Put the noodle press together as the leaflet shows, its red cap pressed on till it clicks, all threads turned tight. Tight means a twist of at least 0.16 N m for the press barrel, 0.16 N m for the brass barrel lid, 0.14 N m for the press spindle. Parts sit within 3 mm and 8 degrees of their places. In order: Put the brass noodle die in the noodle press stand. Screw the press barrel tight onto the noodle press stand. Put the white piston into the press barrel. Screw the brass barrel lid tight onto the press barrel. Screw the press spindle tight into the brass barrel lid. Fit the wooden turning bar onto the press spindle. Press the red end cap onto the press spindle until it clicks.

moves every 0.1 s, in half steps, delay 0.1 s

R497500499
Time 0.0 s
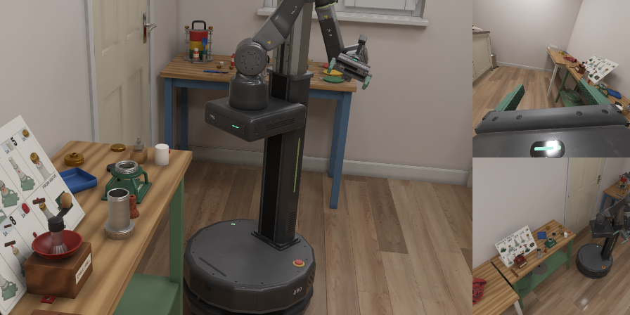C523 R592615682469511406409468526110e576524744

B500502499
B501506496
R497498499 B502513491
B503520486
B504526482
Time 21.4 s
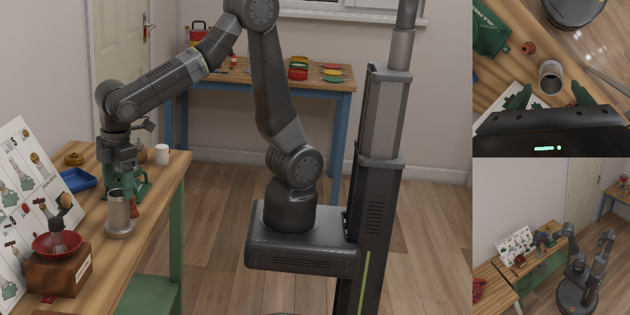C523 R434658553500600500566500425079e509547573

R502548502
R502534502
R502518500
hold
hold
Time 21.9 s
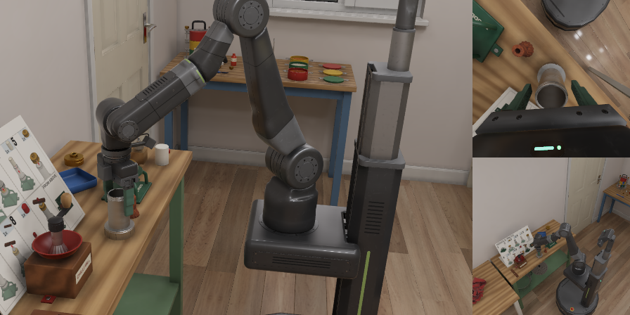C523 R434668553500600500566500425079e503550570

R502498502
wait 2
R502498500498500500460
R502498500498500500460
R502498502500500500460
hold
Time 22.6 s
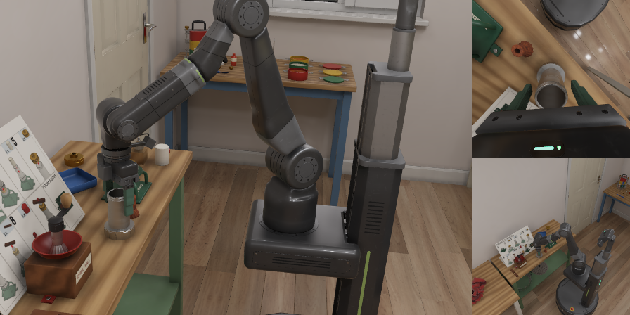C523 R434668553500600499566499425067e503550570

R502498500500500500460
R502500500500500500490
R502490502500498500490
R502474502500498500490
R499448506500488500500
R500420514500468500500
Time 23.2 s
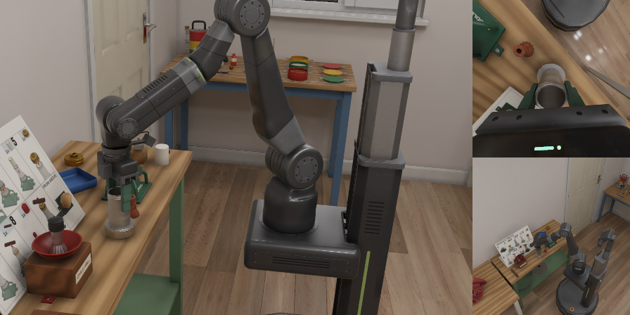C523 R434666553500600500567500426051e505549571

R500406524500444500500
R499402532498424502500
R497414546498412502500
R496430568500410500500
R493454586502408500500
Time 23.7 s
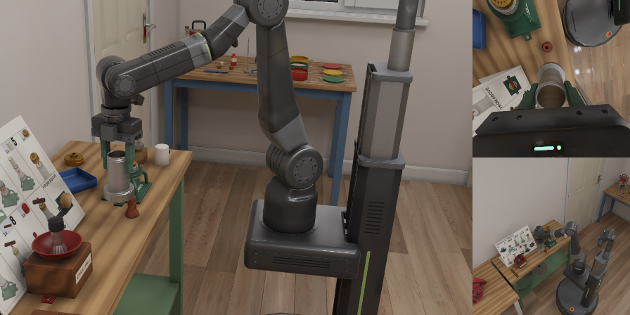C523 R434645559500600499594500465051e515544578

R492476596500408502500
R493492602500408500500
R492498604502408500500
R493500602502408502500
R493498600500408502500
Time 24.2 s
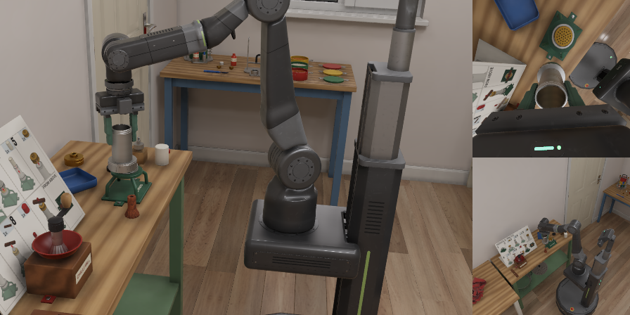C523 R431637583501600499588500548051e517543586

R494500592500422500500
R495508576500446500500
R497516550502470500500
R500524524502488500500
R501520508500496500500
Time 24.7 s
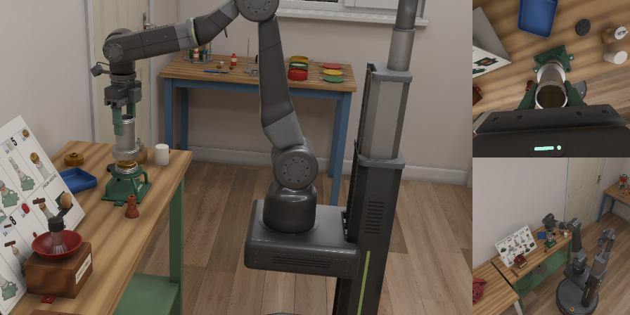C523 R429639608501600499538500593051e513544591

R502508502
R502500498
hold
hold
hold
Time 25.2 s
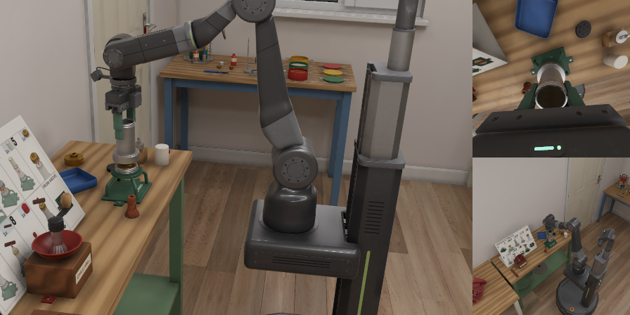C523 R429642609501600499536500593051e511545591

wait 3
R504506499502500502500
R504516499
R504522499
R502522498500508500500
R502514500500548500500
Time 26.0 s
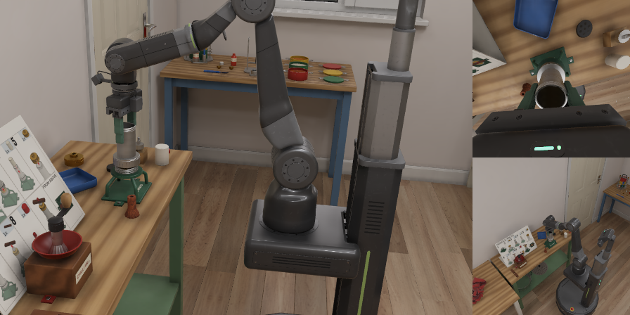C523 R430645609500600500536500593051e511545591

R502502500500592500500
R504502499500612500500
R504502499500616500500
R504502499500618500500
R504502499500618502500
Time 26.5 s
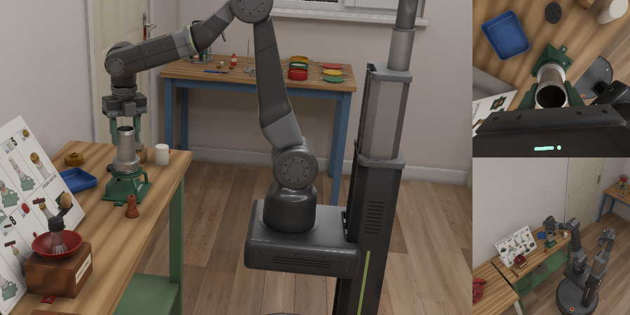C523 R429647609500600500591500541051e510545591

R504502499500618502500
R502502498500618502500
R502502498500618502500
R502502498500618502500
R502500498500618502500
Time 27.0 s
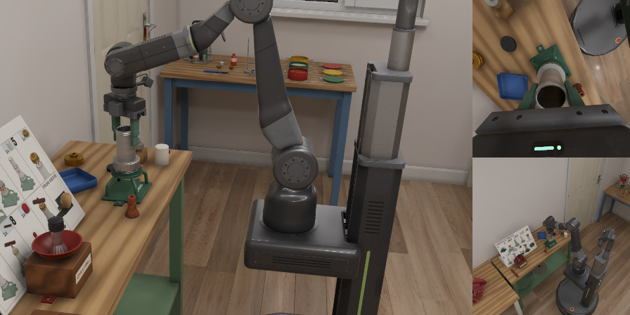C523 R430647609500600500578500438051e509545591

R502500498500618502500
R502500498500618502500
R502500498500616502500
R502500498500616502500
R502500498500616502500
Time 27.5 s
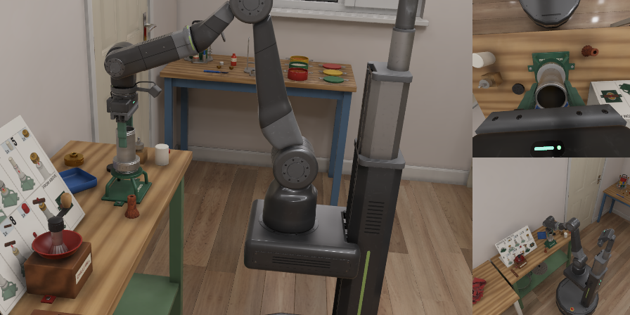C523 R430647609500600500491500400051e509545591

R502500498500616502500
R502500500500616502500
R502500500500616502500
R502500500500618502500
R502500498500618502500
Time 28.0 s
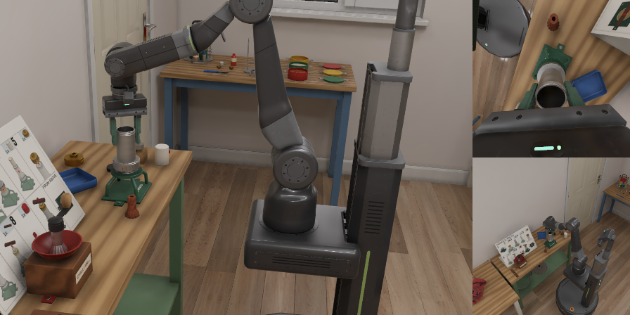C523 R429647609500600500404500472051e509545591

R502500498500616500500
R502500500500616500500
R502500500500616500500
R502500500500616500500
R504500501500608500500
